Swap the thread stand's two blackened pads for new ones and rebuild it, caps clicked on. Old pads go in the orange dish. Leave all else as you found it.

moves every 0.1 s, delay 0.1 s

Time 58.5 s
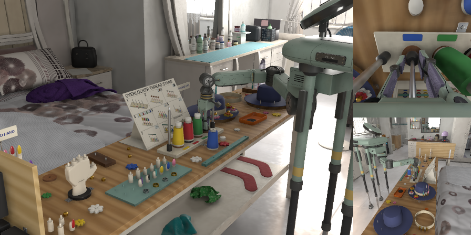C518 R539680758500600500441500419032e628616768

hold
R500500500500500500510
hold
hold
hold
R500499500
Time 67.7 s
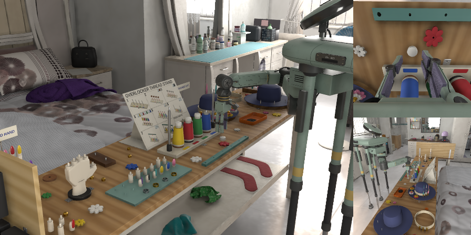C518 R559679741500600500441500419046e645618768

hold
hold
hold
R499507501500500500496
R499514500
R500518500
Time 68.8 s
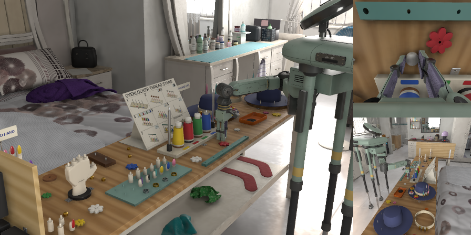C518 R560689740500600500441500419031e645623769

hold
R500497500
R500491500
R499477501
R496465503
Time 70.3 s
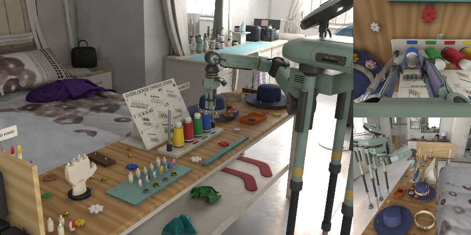C518 R543651755501600499441500419030e631605766

R493507506
R498503502
hold
hold
R500502500
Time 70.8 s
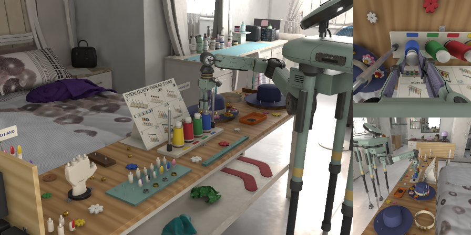C518 R539653758500600500441500419030e627606766

R500504500
R500507500
R500509500
R500510500
R500511500
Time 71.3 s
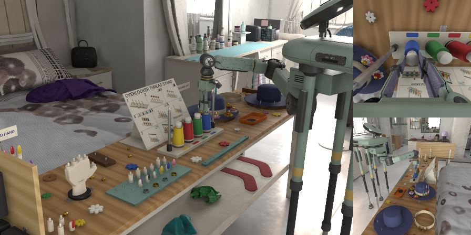C518 R539656758500600500441500419030e628608766

R500511500
R500512500
R500513500
R500511500
R500506500
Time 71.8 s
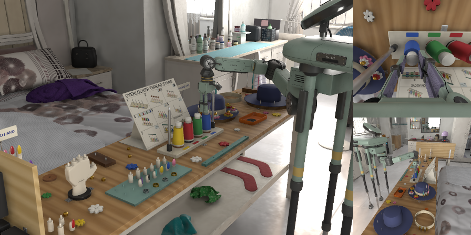C518 R539657758500600501441500419030e628608767

R500500500
R500499500
hold
hold
R500499500500500500510
hold
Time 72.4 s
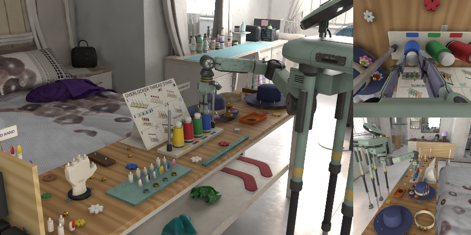C518 R539657758500600500441500419031e628608767

hold
hold
R500498500
R500494500
R499485498
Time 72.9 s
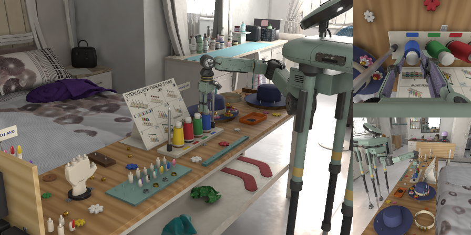C518 R539656758500600500441500419040e628607766

R497474495
R491470488
R483474478
R476482468
R471490461
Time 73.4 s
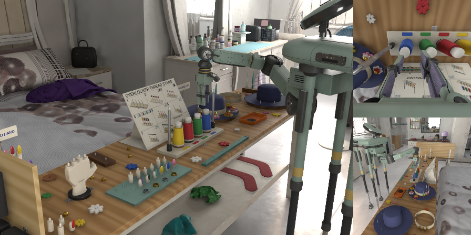C518 R534644752500600500441500419040e623602764

R469496458
R469499458
R470502459
R474506464
R480515474
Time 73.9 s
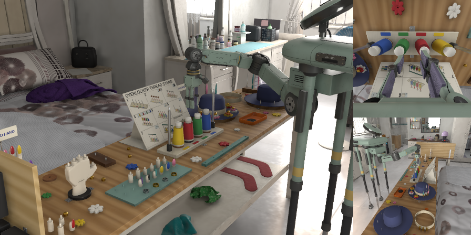C518 R519643731501600500441501419040e604598758

R487526482
R494531492
R498530497
R500521500
R500511500
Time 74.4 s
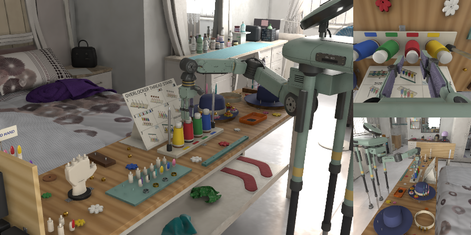C518 R514657724500600500441500419040e597605757

hold
R500500500
R500500500500500500480
hold
hold
hold
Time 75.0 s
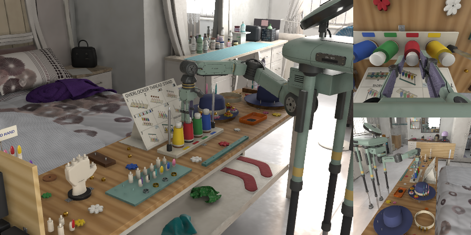C518 R514657724500600500441500419031e597605757

hold
hold
hold
hold
R500494500
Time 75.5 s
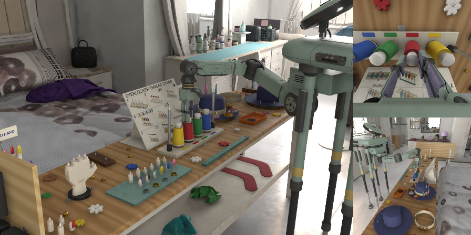C518 R514657724500600500441500419030e597605757

R500488500
R500481500
R502481499
R508486495
R517491490
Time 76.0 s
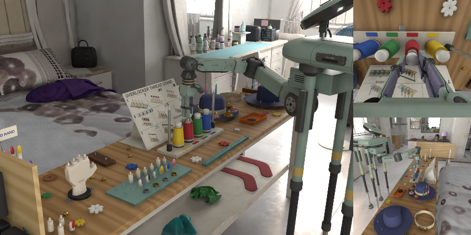C518 R514651724500600500441500419030e598602756

R529500483
R537512480
R537527484
R533537491
R528544495
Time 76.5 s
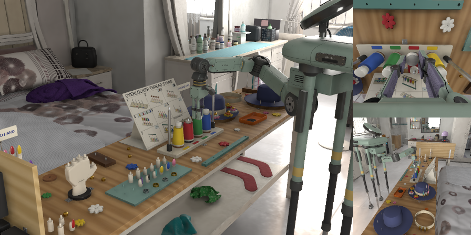C518 R530656716500600501441501419030e609604761

R524547496
R521549495
R517548495
R512542496
R506534498
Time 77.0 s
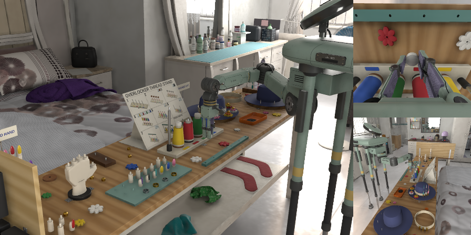C518 R540678714500600500441500420030e614613765

R502523499
R501514500
R500506500
hold
hold
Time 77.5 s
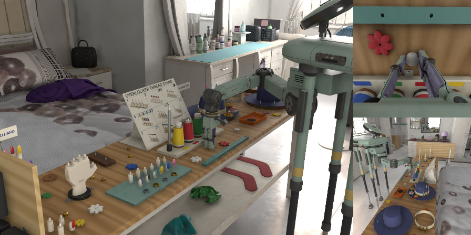C518 R542689714500600500441500419030e615618766

hold
R500500500500500500510
hold
hold
hold
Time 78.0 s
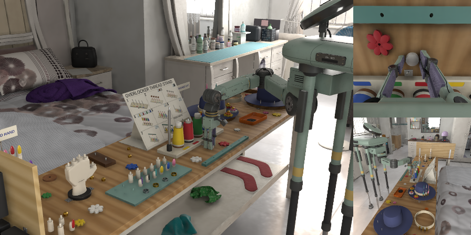C518 R542690714500600500441500419040e615618766

R500497500
R500494500
R499483501
R498469501
R494456502
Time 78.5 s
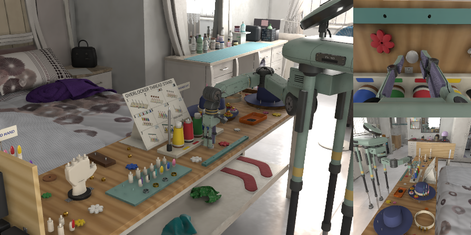C518 R541685714500600500441500419040e615617766

R490449503
R486447505
R483448507
R478450509
R473457510
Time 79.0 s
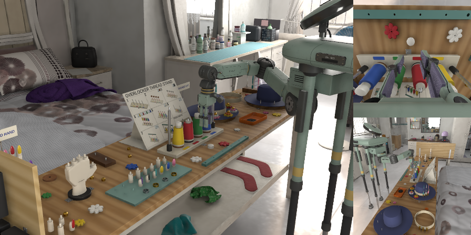C518 R534656717500600500441500419040e612603762

R467471513
R460488515
R460505515
R469518512
R480524508
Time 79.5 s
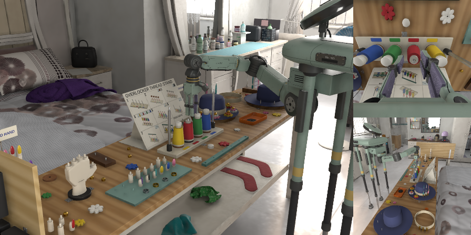C518 R517650723501600500441500419040e601601757

R491526504
R498522501500500501483
R500512500
R500504500
R500501500
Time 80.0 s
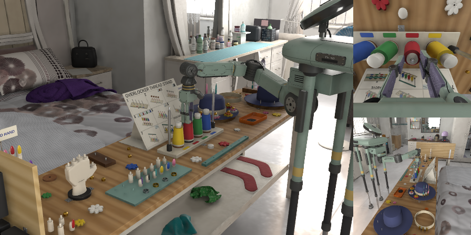C518 R514659724500600500441500419030e597606757

hold
hold
R500488500
R500474500500500500496
R500457500
